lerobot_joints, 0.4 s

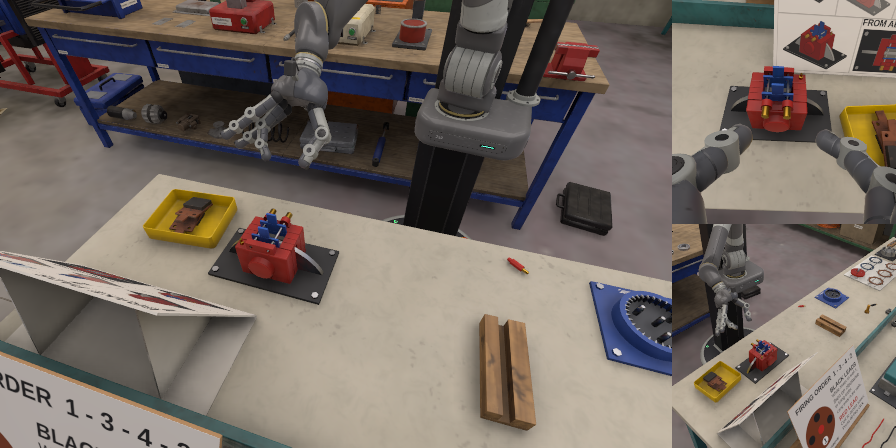R joints 10 11 -45 126 65 57 -43, 519 -300 194, 76 6 -64, 9 -100 1, 62, tips 0 -43 176, 30 124 158, 0 42 178, -30 124 158. Torso joints 733. Base. Camera 1037 27 610, -64 -27 -72, -38 92 0
{"j1.pos": 10.2, "j2.pos": 11.0, "j3.pos": -44.9, "j4.pos": 125.9, "j5.pos": 65.2, "j6.pos": 56.9, "j7.pos": -42.6, "grip.pos": 40, "thumb_x.pos": 0.0, "thumb_y.pos": -43.1, "thumb_z.pos": 176.0, "index_x.pos": 30.3, "index_y.pos": 123.8, "index_z.pos": 157.8, "middle_x.pos": 0.0, "middle_y.pos": 41.8, "middle_z.pos": 177.8, "ring_x.pos": -30.3, "ring_y.pos": 124.0, "ring_z.pos": 157.7, "t1.pos": 732.8, "forward.pos": 0.0, "left.pos": 0.0, "turn_left.pos": 0.0}

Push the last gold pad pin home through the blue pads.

{"j1.pos": 10.2, "j2.pos": 10.7, "j3.pos": -45.0, "j4.pos": 125.6, "j5.pos": 63.8, "j6.pos": 57.3, "j7.pos": -41.7, "grip.pos": 42, "thumb_x.pos": 0.0, "thumb_y.pos": -44.5, "thumb_z.pos": 176.0, "index_x.pos": 30.3, "index_y.pos": 124.2, "index_z.pos": 157.6, "middle_x.pos": 0.0, "middle_y.pos": 42.7, "middle_z.pos": 177.8, "ring_x.pos": -30.3, "ring_y.pos": 125.2, "ring_z.pos": 157.1, "t1.pos": 732.8, "forward.pos": -0.1, "left.pos": 0.0, "turn_left.pos": 0.0}
